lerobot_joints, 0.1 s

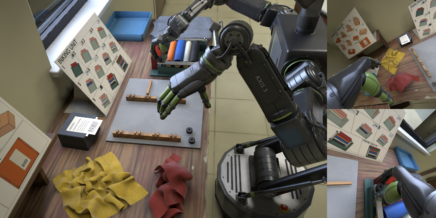R joints 106 27 -105 92 67 -86 98, 574 -138 93, 1 0 -100, 85 -53 1, 31, tips 15 23 124, 24 69 125, 6 70 126, -10 41 60, -21 40 53. L joints 126 76 -75 98 83 -107 31, 400 447 329, 1 0 -100, -97 -25 -1, 96, tips 15 12 123, 21 -106 124, 4 -106 125, -13 -107 122, -28 -104 102. Torso joints 289. Base. Camera 347 999 829, 14 -72 -67, -99 -15 -5
{"right_j1.pos": 106.2, "right_j2.pos": 26.8, "right_j3.pos": -105.1, "right_j4.pos": 91.7, "right_j5.pos": 66.9, "right_j6.pos": -86.0, "right_j7.pos": 97.8, "right_grip.pos": 32, "right_thumb_x.pos": 15.3, "right_thumb_y.pos": 23.5, "right_thumb_z.pos": 124.1, "right_index_x.pos": 23.8, "right_index_y.pos": 68.6, "right_index_z.pos": 125.0, "right_middle_x.pos": 6.3, "right_middle_y.pos": 70.4, "right_middle_z.pos": 125.7, "right_ring_x.pos": -9.8, "right_ring_y.pos": 40.5, "right_ring_z.pos": 59.6, "right_little_x.pos": -21.4, "right_little_y.pos": 39.9, "right_little_z.pos": 53.2, "left_j1.pos": 125.7, "left_j2.pos": 75.7, "left_j3.pos": -75.4, "left_j4.pos": 97.7, "left_j5.pos": 83.0, "left_j6.pos": -106.8, "left_j7.pos": 31.5, "left_grip.pos": 100, "left_thumb_x.pos": 15.0, "left_thumb_y.pos": 12.0, "left_thumb_z.pos": 123.1, "left_index_x.pos": 21.1, "left_index_y.pos": -105.6, "left_index_z.pos": 124.2, "left_middle_x.pos": 4.0, "left_middle_y.pos": -106.2, "left_middle_z.pos": 125.3, "left_ring_x.pos": -12.5, "left_ring_y.pos": -106.9, "left_ring_z.pos": 121.5, "left_little_x.pos": -28.1, "left_little_y.pos": -104.4, "left_little_z.pos": 102.2, "t1.pos": 289.2, "forward.pos": 0.0, "left.pos": 0.0, "turn_left.pos": 0.0}

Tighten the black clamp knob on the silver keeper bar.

{"right_j1.pos": 105.1, "right_j2.pos": 35.2, "right_j3.pos": -103.2, "right_j4.pos": 97.0, "right_j5.pos": 65.9, "right_j6.pos": -70.6, "right_j7.pos": 73.4, "right_grip.pos": 33, "right_thumb_x.pos": 15.4, "right_thumb_y.pos": 22.7, "right_thumb_z.pos": 124.2, "right_index_x.pos": 23.8, "right_index_y.pos": 69.2, "right_index_z.pos": 125.0, "right_middle_x.pos": 6.3, "right_middle_y.pos": 69.7, "right_middle_z.pos": 124.6, "right_ring_x.pos": -9.9, "right_ring_y.pos": 40.6, "right_ring_z.pos": 61.7, "right_little_x.pos": -20.9, "right_little_y.pos": 39.4, "right_little_z.pos": 57.1, "left_j1.pos": 125.6, "left_j2.pos": 75.8, "left_j3.pos": -75.5, "left_j4.pos": 97.7, "left_j5.pos": 83.0, "left_j6.pos": -106.6, "left_j7.pos": 31.4, "left_grip.pos": 100, "left_thumb_x.pos": 15.0, "left_thumb_y.pos": 12.0, "left_thumb_z.pos": 123.1, "left_index_x.pos": 21.1, "left_index_y.pos": -105.6, "left_index_z.pos": 124.2, "left_middle_x.pos": 4.0, "left_middle_y.pos": -106.2, "left_middle_z.pos": 125.3, "left_ring_x.pos": -12.5, "left_ring_y.pos": -106.9, "left_ring_z.pos": 121.5, "left_little_x.pos": -28.1, "left_little_y.pos": -104.4, "left_little_z.pos": 102.2, "t1.pos": 289.7, "forward.pos": 0.1, "left.pos": 0.0, "turn_left.pos": 0.0}
